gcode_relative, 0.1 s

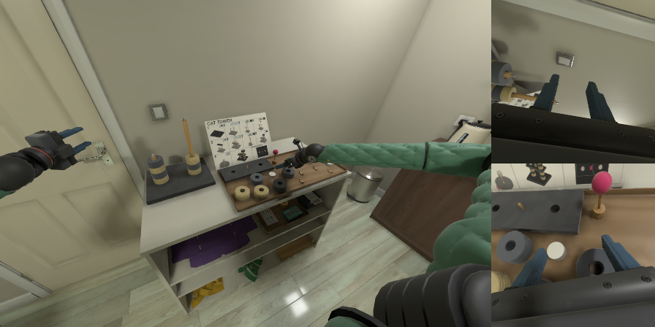R 761 -514 948, 70 26 -67, 35 -94 0, 86. L 839 294 1221, 90 -43 0, 0 0 100, 44. Base. Head -22 34. Camera 142 -35 1468, 76 -31 -57, -38 -93 0

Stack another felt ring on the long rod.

T1 G91 G1 X-3.8 Y-10.2 Z-1.4
